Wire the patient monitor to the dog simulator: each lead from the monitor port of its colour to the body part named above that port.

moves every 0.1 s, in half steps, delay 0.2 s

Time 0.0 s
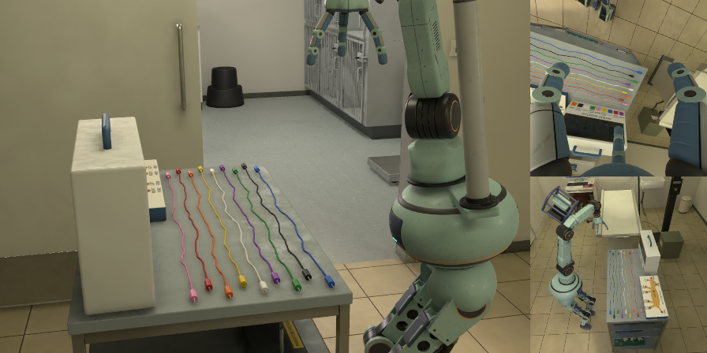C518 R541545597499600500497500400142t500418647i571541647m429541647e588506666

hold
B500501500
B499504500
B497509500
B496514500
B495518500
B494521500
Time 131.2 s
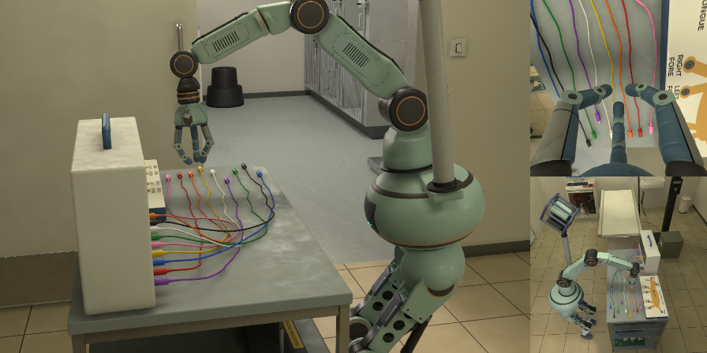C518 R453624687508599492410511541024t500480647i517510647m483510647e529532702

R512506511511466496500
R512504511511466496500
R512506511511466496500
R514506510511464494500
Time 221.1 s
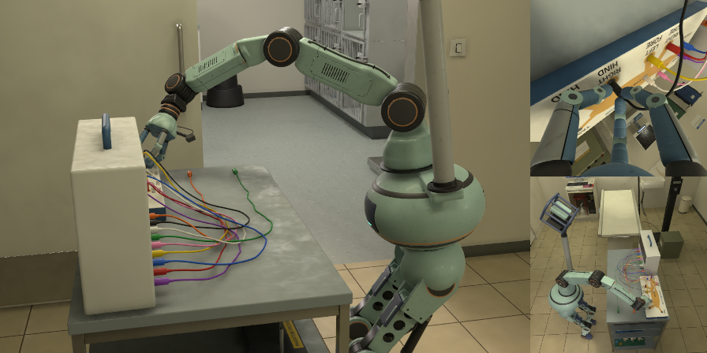C518 R414634718463572441463430439013t500481647i510508647m492508646e514557732

R500524500m508494496
R500524500i492493496m508494496
R500522500
R500520500
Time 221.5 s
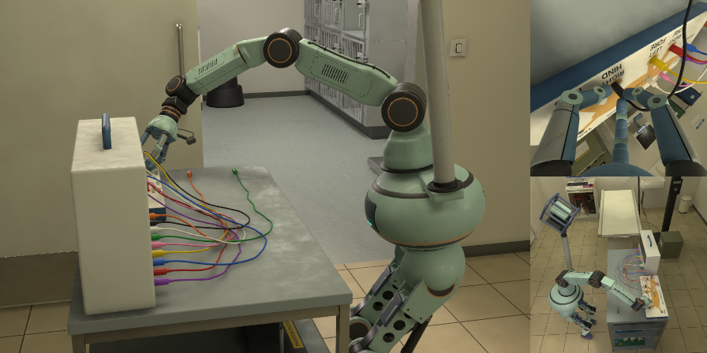C518 R414636718463571441463430439016t500481647i510512648m492512647e514558732

R500516500
R498502494
R495490491
R496490493
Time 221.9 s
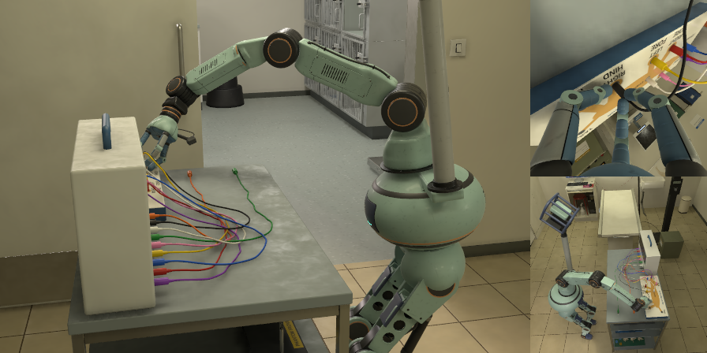C518 R414635718463571441463430439015t500481647i509511648m492511647e514558732

R499494496i492497497m507498497
Ri493500497m507501497
Rm506502498
Ri494501498
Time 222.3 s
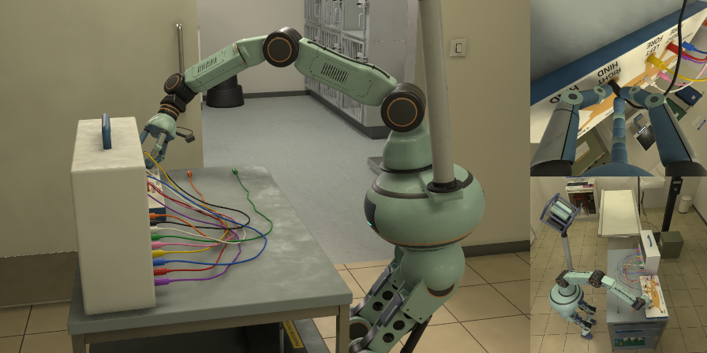C518 R414634717464572441462431439010t500481647i509505647m493506646e514557731

hold
hold
R505484509502500499500i509505499m489505500
R512468517504498499500i510506499m487505500
R522458522514494498500i512505499
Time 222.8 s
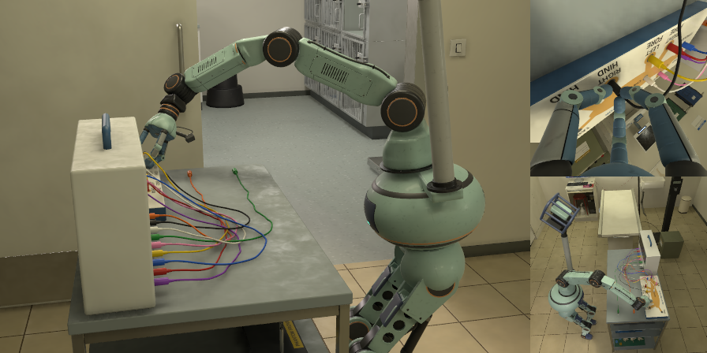C518 R414633718464573442462431438011t500481647i509506647m493507646e514556731

R531458524526490496500i505502500m495501501
R540460519532488494500i500500501
R549468514534488493500i498499501m502499500
R554476510535486493500
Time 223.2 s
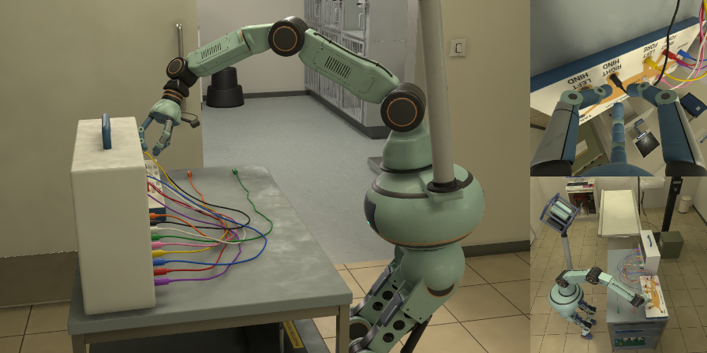C518 R421624723469582452465443426025t500481647i519511646m481510647e519547729

R556484505535486493500m501500500
R556490505534488493500
R556490503534486493500
R556494503533486491500
